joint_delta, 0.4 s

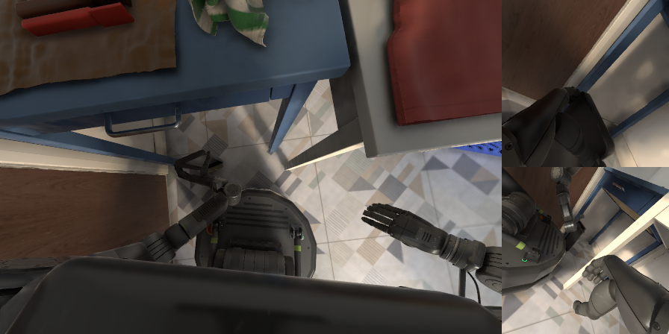R joints -8 111 -61 121 -131 -46 156, 200 -355 437, 8 19 -98, 38 90 21, 50, tips 15 14 124, 21 79 125, 4 79 125, -13 79 122, -27 82 110. L joints 14 13 -44 78 108 102 27, 366 282 302, 86 44 -24, 45 -89 -2, 96, tips 15 26 116, 21 -117 117, 5 -116 120, -12 -115 117, -29 -110 98. Torso joints 5. Base. Head 5 55. Camera 301 5 971, 7 5 -100, 7 -100 -5

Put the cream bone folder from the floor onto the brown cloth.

R501499496499500496495500t500500500i500500500m500500500r500500500l500500500 L498500500503498502500500t498483506i500521507m500514502r500513504l500500500 B477493500
